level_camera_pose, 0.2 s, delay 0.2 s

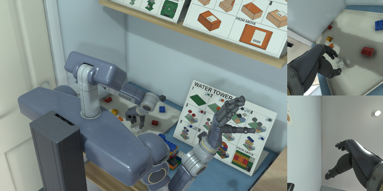R 317 699 882, 91 -42 -8, -40 -90 16, 96, tips 15 -12 123, 21 106 124, 4 106 125, -13 107 122, -28 104 102. L -26 1175 1413, 0 100 0, 61 0 -79, 41, tips 15 -19 124, 24 -75 125, 6 -75 125, -10 -40 66, -21 -40 59. Base. Camera 1229, 0 58 82, 100 -1 0
R579675471591458492460410516096t500500500i500500500m500500500r500500500l500500500 L494794603500600500561500421041t500500500i500500500m500500500r500500500l500500500 B500500500

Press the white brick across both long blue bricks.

L494796603500600500561500421041l500500499
